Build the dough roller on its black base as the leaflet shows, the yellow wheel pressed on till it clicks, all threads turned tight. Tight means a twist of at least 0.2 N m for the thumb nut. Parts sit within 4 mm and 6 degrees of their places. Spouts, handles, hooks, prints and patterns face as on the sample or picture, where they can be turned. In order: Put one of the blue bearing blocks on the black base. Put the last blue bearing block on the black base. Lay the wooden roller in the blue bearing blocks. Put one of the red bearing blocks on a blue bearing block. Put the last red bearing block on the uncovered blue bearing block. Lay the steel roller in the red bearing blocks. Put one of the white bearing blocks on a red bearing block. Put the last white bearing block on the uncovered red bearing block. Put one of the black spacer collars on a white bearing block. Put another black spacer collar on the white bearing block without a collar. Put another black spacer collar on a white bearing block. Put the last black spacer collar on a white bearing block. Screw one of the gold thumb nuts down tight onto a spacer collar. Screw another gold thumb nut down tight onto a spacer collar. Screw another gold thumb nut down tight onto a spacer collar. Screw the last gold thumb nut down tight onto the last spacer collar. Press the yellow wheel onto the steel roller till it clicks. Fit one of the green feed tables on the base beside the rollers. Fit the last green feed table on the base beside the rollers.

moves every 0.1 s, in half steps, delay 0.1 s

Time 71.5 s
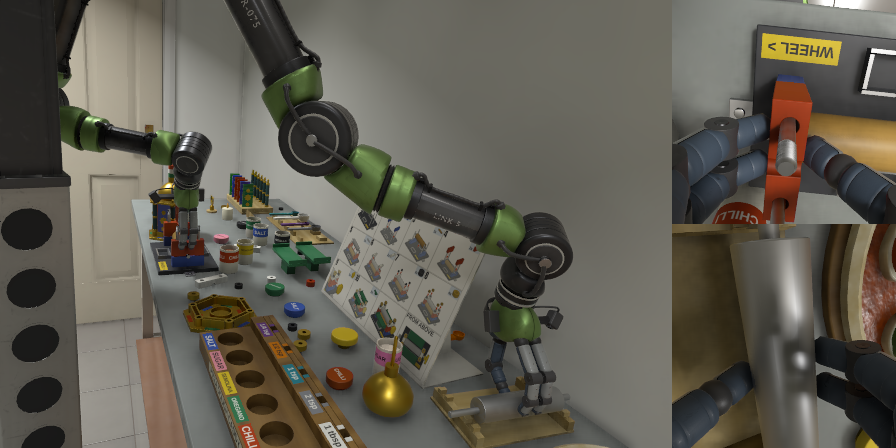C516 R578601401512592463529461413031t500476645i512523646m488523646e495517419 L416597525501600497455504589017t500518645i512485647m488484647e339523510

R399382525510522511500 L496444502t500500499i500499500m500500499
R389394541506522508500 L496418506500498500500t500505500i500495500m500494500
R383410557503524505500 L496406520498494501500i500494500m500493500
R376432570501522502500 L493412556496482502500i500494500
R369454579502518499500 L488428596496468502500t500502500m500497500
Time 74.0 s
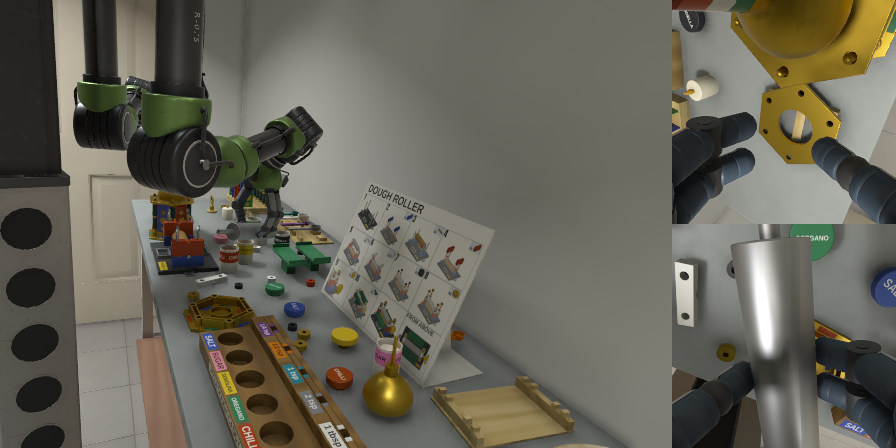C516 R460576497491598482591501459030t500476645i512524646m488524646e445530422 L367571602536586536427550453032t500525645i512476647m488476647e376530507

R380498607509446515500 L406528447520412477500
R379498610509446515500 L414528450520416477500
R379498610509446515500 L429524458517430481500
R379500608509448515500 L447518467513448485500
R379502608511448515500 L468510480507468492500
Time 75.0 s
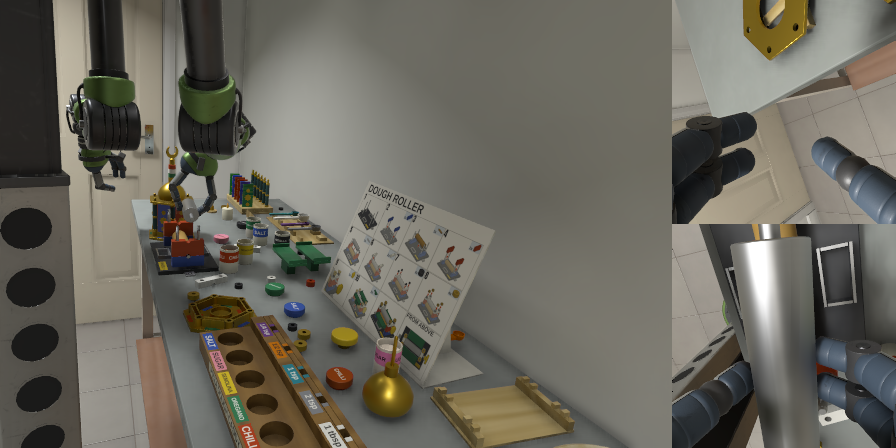C516 R413581541484598487591520535030t500476644i512524646m488524646e444520469 L343578591511571569489570430032t500525645i512476647m488476647e388528494

R490538507
hold
hold
R499498498
Rt500520493i500483494
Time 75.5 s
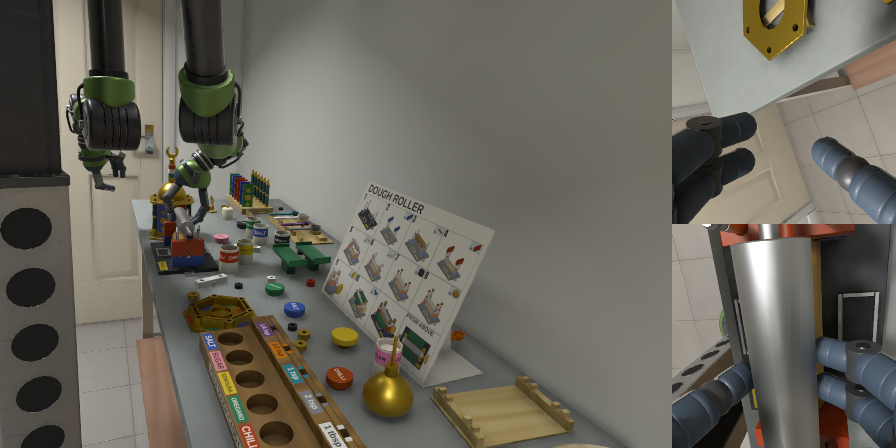C516 R409588545482598491588520543030t500476644i512524646m488524646e443517474 L343578591511571570489570430032t500525645i512476647m488476647e388528493

hold
hold
hold
R502498495 L502496495
L504496494
hold
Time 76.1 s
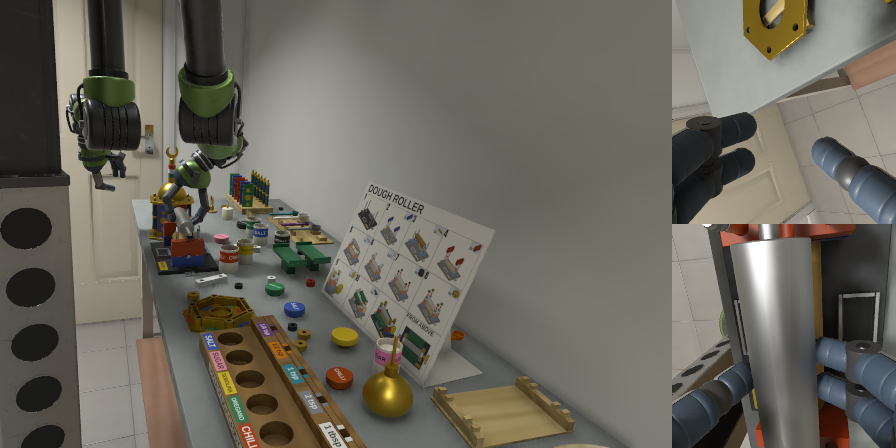C516 R409588544482598491588520543030t500476645i512524646m488524646e443518473 L343578591511571569489570430032t500525645i512476647m488476647e388528493

R501496497
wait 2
R499502498
R500508500498500501500
R501514497
R501518497
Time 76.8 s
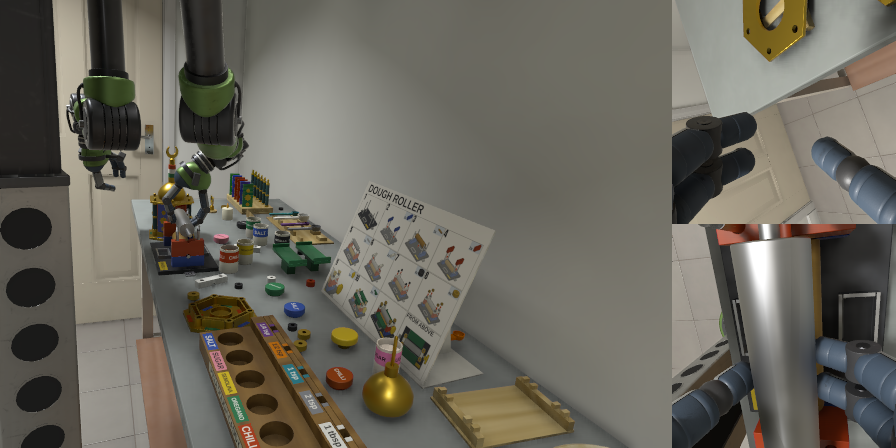C516 R409590545482598490588521543030t500476645i512524646m488524646e443517474 L344578591511571569489570430032t500525645i512476647m488476647e388528493

R501520497
R499520498
R501516497
R499512498
hold
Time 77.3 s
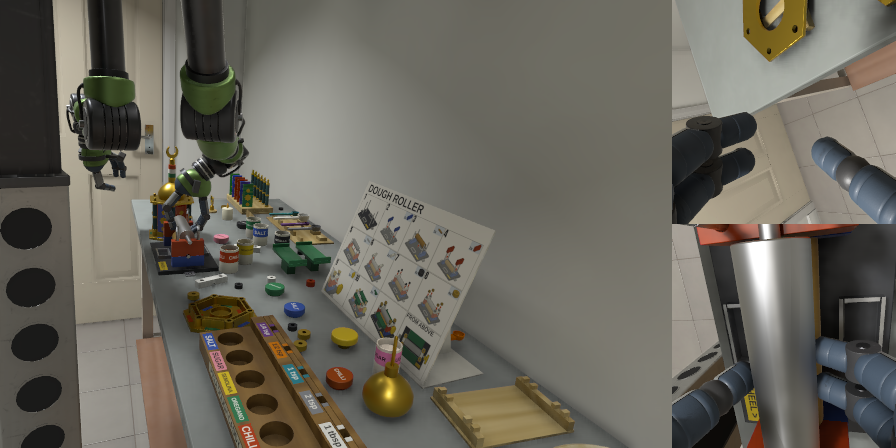C516 R409594545481598490588521543030t500476645i512524646m488524646e443516476 L344578591511571569489570430032t500525645i512476647m488476647e388528493

hold
hold
hold
R501498497t500510497i500491497m500491497 L517488516499490494500
Rt500500501i500499500m500499500 L534474539498480486500
Rt500499500i500501500m500501500 L558458568495468476500
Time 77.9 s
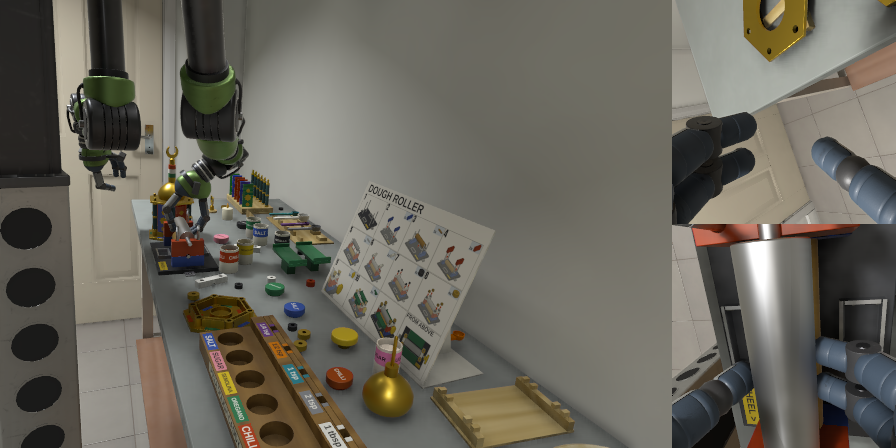C516 R409595545482598490588521543031t500476645i512524646m488524646e443516476 L344577591511571570490570430032t500525645i512476647m488476647e388528493

R501492497t500498500i500503500m500503500 L576448586494458469500
R500468496t500498499i500503500m500503500 L590440597491450467500
R504442494500502500500t500503500i500497500m500497500 L598436600488446466500
R530430484498518492500t500511497i500490498m500490498 L608436593486442465500
R561432471491540482500t500518494i500485496m500485496 L616440578484442466500
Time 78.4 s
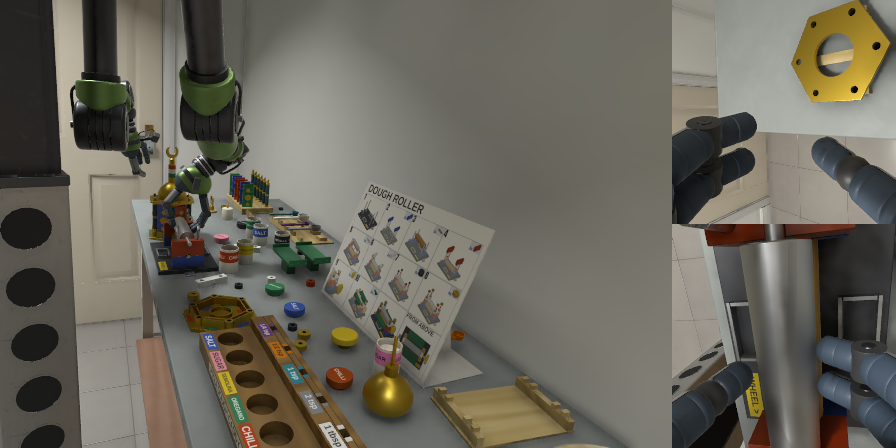C516 R409591545482598490588521543036t500474645i512526647m488526647e443517475 L360567609504573568526565429032t500525645i512476647m488476647e378530502

R599450458487558473500t500498501i500501500m500501500 L629454539481448474500
R625466446485568469500 L637472495479458483500
R639482439486574467500 L633490448481474492500
R643488433488576466500 L621502414483488497500
R642490431490576465500 L606514392483498501500
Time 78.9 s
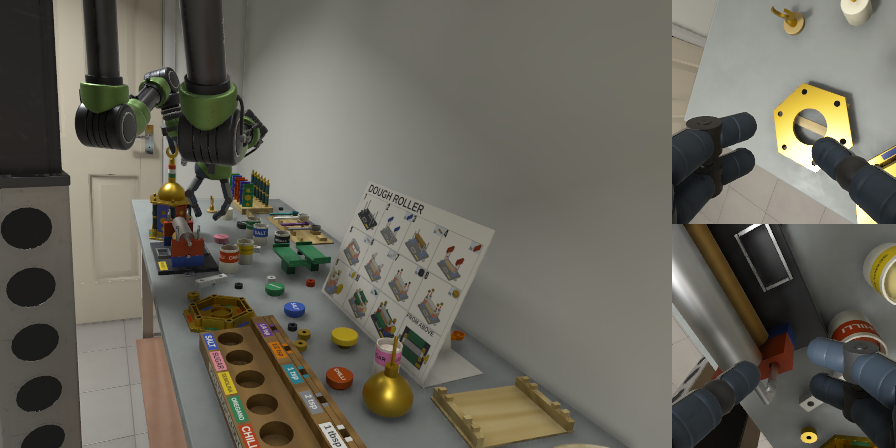C516 R429581537494599487600506504029t500476645i512523646m488523646e448525458 L386559616494582557559549436032t500525645i512476647m488476647e376530512

R642492431492578464500 L595520382484504503500
R642492431492578464500 L588524377483508501500
R642494431495580465500 L582528373482508500500
R639494430495580465500 L575530369479506499500
R634494432497576466500 L570532367479504499500
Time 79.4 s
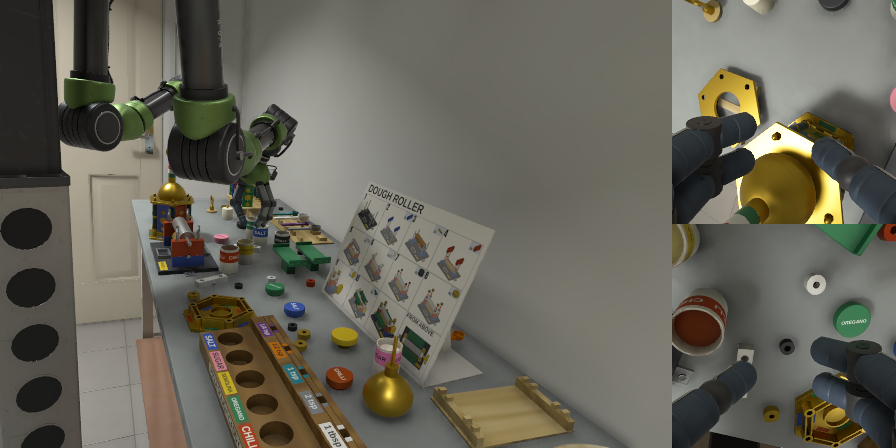C516 R460579522509597479584481450031t500475645i512524646m488524646e451529441 L407564591493588546558542430032t500525645i512476647m488476647e372529499

R614494442497564470500 L567534365479502497500
R587494455498550477500 L567536365480500496500
R551496472499530485500 L565538365479498497500
R524498486 L563538366479496497500
L563540366478496495500
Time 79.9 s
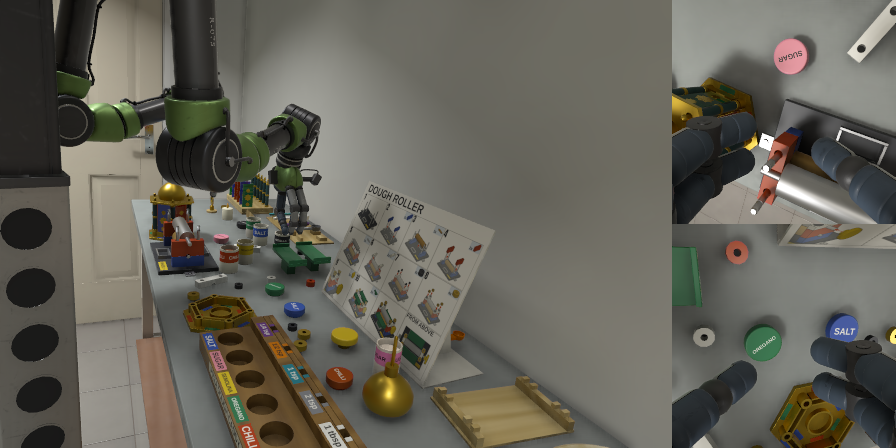C516 R482578510516595471550467420031t500475645i512524646m488524646e450530433 L421571563493594533557531424032t500525645i512476647m488476647e360527492

L563542366478494495500
L560546365479492497500
L556550365477490498500
L548560367476488496500
L540572373477486493500
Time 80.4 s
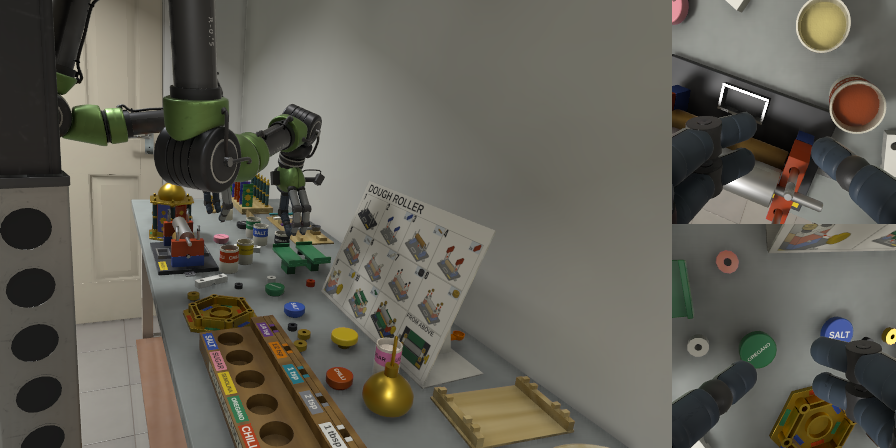C516 R483578510517594471548467419031t500475645i512524646m488524646e450530432 L434581534493598518561519423032t500525645i512476647m488476647e351526498

L529590389477482489500
L520604411479482488500
L516598446483484488500
L513580476489490490500
L508550494
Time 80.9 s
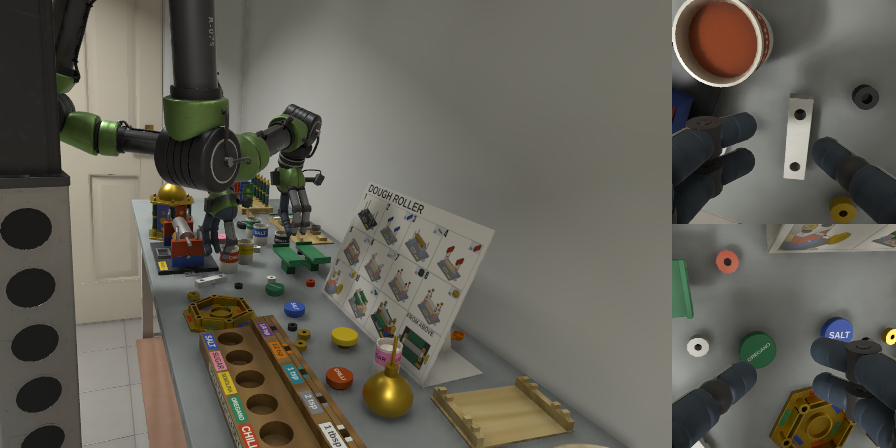C516 R483578510517594471548467419031t500475645i512524646m488524646e450530432 L440599512497600503570504429032t500525645i512476647m488476647e347525504

hold
hold
hold
L499500498
hold
L500504500
